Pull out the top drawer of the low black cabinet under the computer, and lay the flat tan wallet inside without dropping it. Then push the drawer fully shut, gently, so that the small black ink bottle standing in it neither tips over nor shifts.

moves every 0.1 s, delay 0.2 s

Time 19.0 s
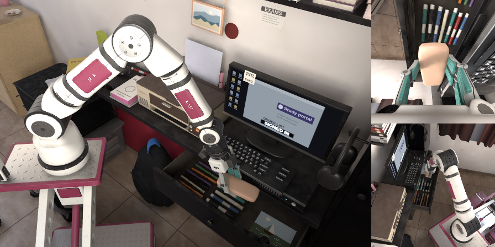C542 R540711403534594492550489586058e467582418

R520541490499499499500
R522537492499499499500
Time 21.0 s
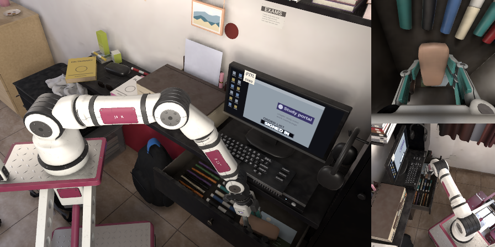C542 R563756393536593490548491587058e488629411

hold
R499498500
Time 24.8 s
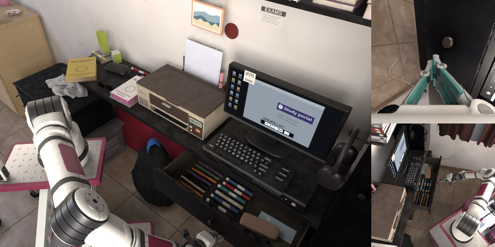C542 R526751374550564558542423549000e438644333

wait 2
R500498501
R499498502
R499499501
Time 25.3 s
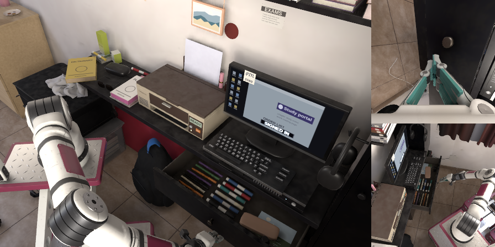C542 R526751374550564558542423549000e438645333

hold
hold
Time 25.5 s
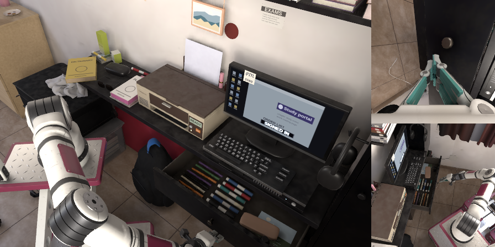C542 R526751375550564558542423549000e438644333

R503499503
R506499506
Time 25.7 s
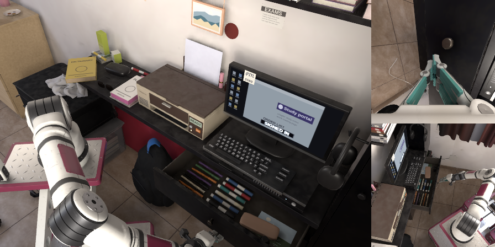C542 R526751375550564558542423549000e438645333

R507498508
R507498508
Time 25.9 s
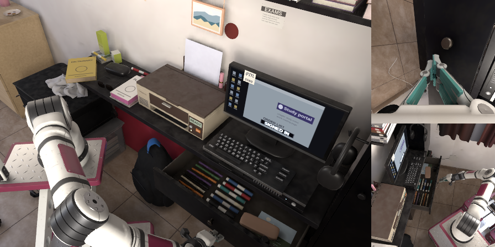C542 R527751376550564558542423549000e438645333

R507499509
R507499509
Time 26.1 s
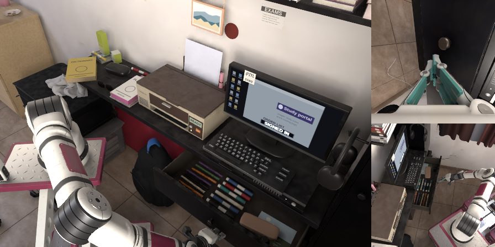C542 R529751377550564558542423549000e440645334

R509499511
R512498515
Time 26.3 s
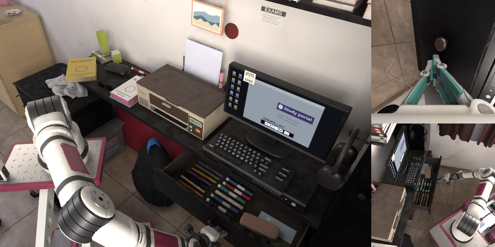C542 R530751379550564558542424549000e441645335

R516498520
R518498523
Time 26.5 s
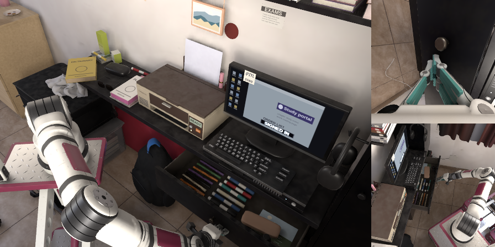C542 R532751382550564558542424549000e443645336

R521498526
R522498526
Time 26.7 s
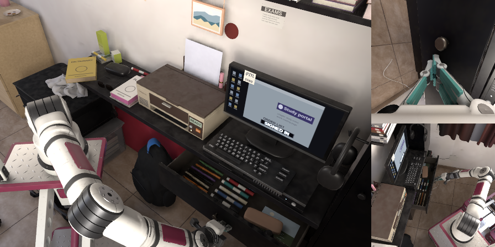C542 R536751386550565558542424549000e446646338

R522498527
R522498526
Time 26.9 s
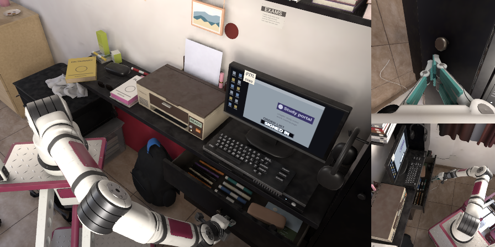C542 R540751391550565558542424549000e450647341

R521498526
R522498527
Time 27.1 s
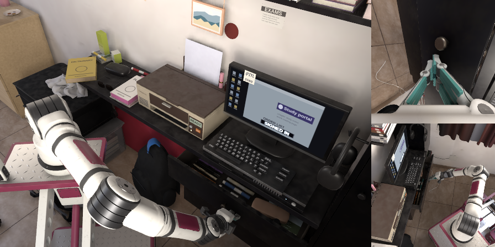C542 R545751397550565558542424549000e455647344

R520498525
R518498522
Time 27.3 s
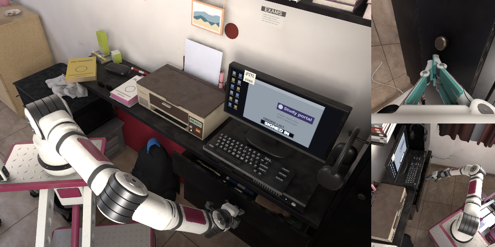C542 R550751402550565558542424549000e459648348

R515498518
R512498515
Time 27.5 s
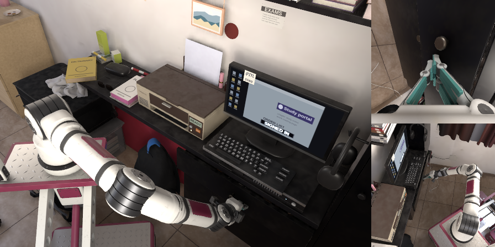C542 R555751408550565558542424549000e463649352

R509498510
R506498507
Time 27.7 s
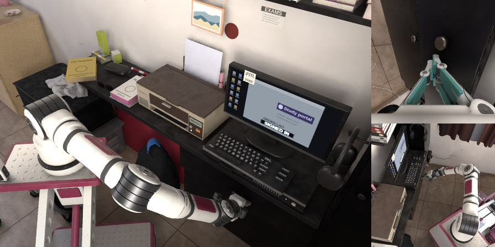C542 R558751411550565558542424549000e466650356

R504498505
R503499504
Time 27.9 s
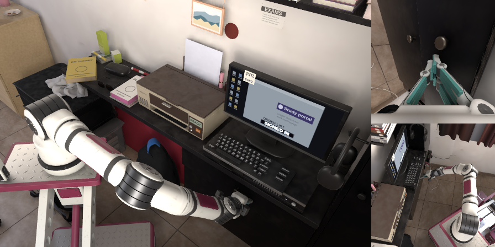C542 R560751413550565558542424549000e468650358

R502499503
R501499502
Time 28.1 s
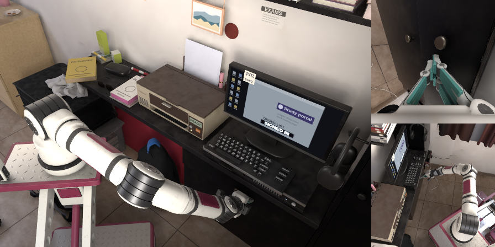C542 R560751414550565558542424549000e469650359

R501498502
hold
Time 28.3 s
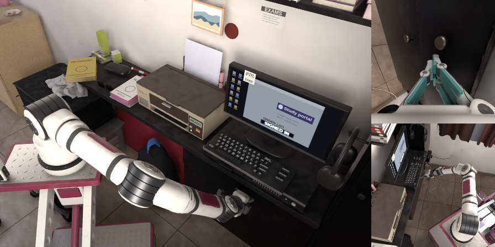C542 R561751415550565558542424549000e469650360

R500498501
R500499501
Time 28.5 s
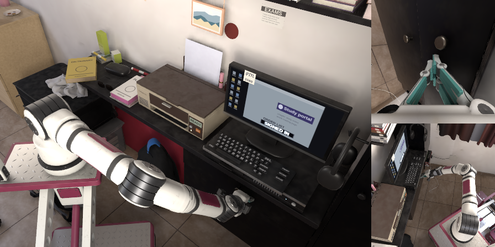C542 R561751415550565558542424549000e470650360

hold
R500499501
hold
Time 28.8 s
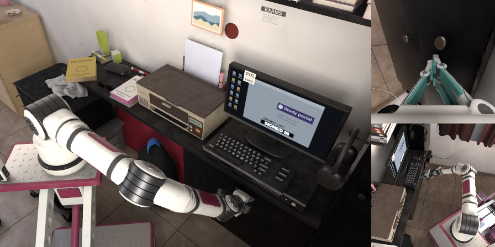C542 R561751415550565558542424549000e470650360

R501498501
hold
R501498501
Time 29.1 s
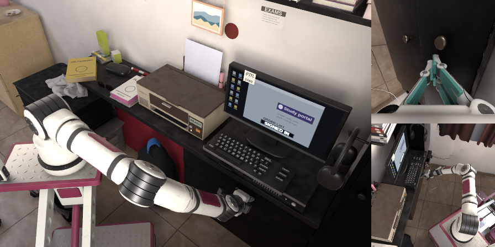C542 R561751415550564558542424549000e470651360

R500499501
R500499501
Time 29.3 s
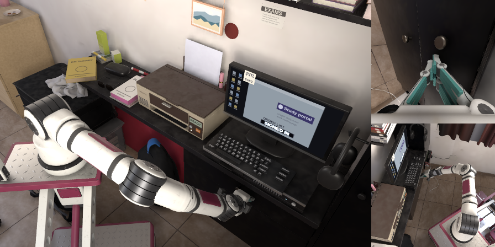C542 R562751416550564558542424549000e470650361

R500499501
R500499502
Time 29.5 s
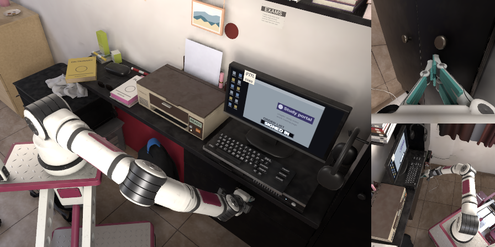C542 R562751416550564558542424549000e470650361

hold
R500499502
hold
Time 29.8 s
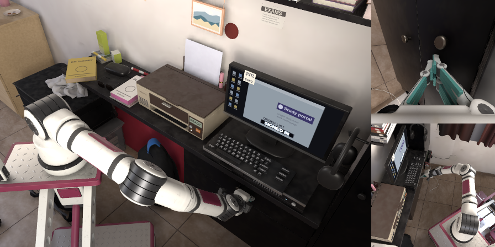C542 R562751416550564558542424549000e470651361

R500499501
hold
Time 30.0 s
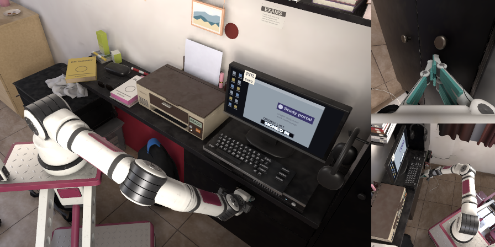C542 R562751416550564558542424549000e470651361

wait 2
R500499501
R501499502
hold
R499498500
R499499500
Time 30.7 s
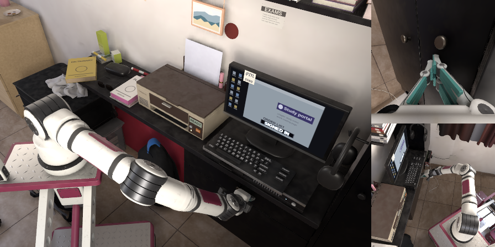C542 R562751416550565558542424549000e470651361

hold
hold
hold
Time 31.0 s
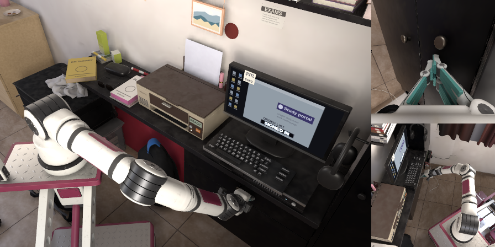C542 R562751416550564558542424549000e470651361

hold
R495496495
R490493489500500500515
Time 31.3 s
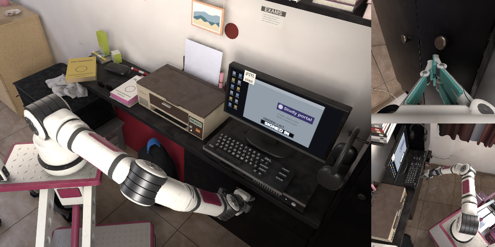C542 R562751416550564558542424549000e470651361

R485490481
R481488477500500500540
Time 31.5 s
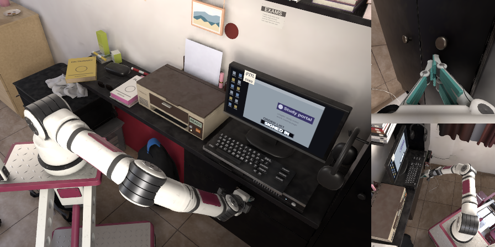C542 R561750415550564558542424549000e470650360

R478486474500500500539
R476486473500499500540
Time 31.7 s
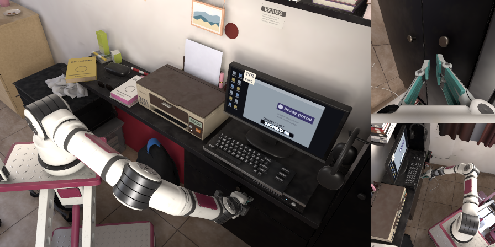C542 R557748411550565558542424549022e467648357

R478487474500499500538
R481489478500500500534
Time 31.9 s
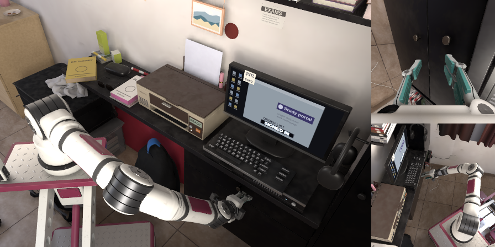C542 R552745405550564558542424549058e463645352

R486491484
R490493489
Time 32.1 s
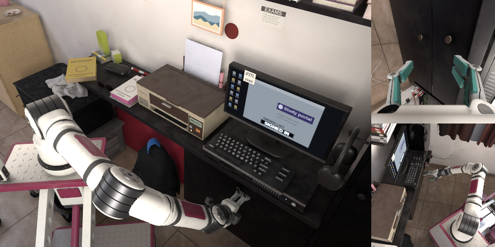C542 R548743399550564558542424549100e458642347

R495496494
R498498498
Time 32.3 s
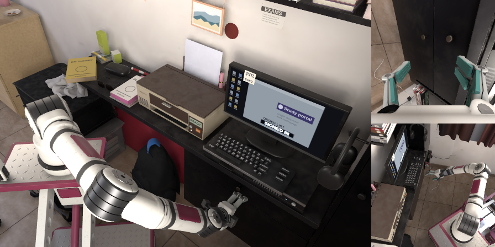C542 R545741397550564558542424549100e454640344

hold
hold
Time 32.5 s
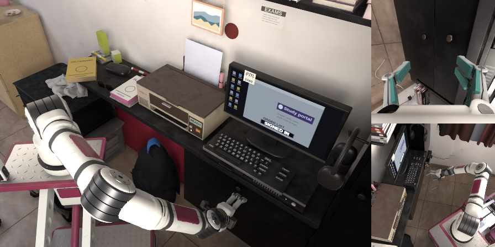C542 R544741395550564558542424549100e453639343

hold
hold
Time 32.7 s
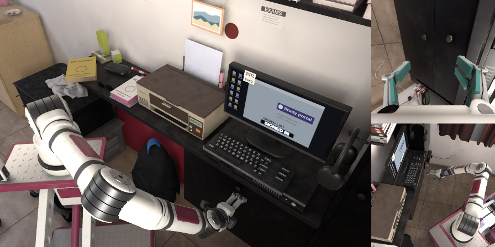C542 R544741396550565558542424549100e453639343

hold
hold
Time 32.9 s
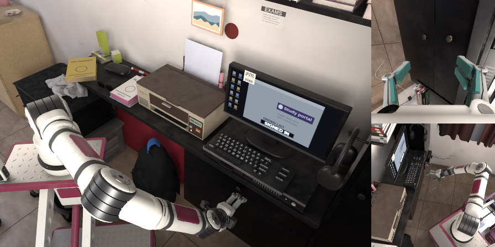C542 R544741396550565558542424549100e453639343

hold
hold
